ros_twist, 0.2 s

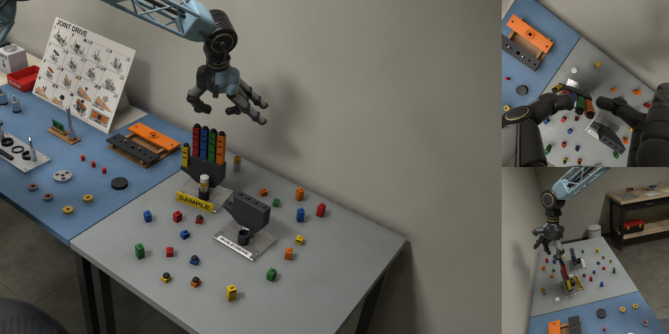R 787 90 265, 13 27 -95, 92 -38 2, 37, tips 0 -33 158, 30 123 159, 0 28 160, -30 123 159. Base. Camera 399 -1164 1022, 30 76 -58, 94 -32 7

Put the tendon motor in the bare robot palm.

twist: {linear: {x: 0.148, y: 0.165, z: -0.157}, angular: {x: 0.09, y: -0.04, z: -0.53}}
gripper: {position: 0.036}
thumb: {thumb_x: 0.000, thumb_y: 0.000, thumb_z: 0.000}
index: {index_x: 0.000, index_y: 0.000, index_z: 0.000}
middle: {middle_x: 0.000, middle_y: 0.000, middle_z: 0.000}
ring: {ring_x: 0.000, ring_y: 0.000, ring_z: 0.000}
cmd_vel: {linear: {x: 0.000, y: 0.000}, angular: {z: 0.00}}
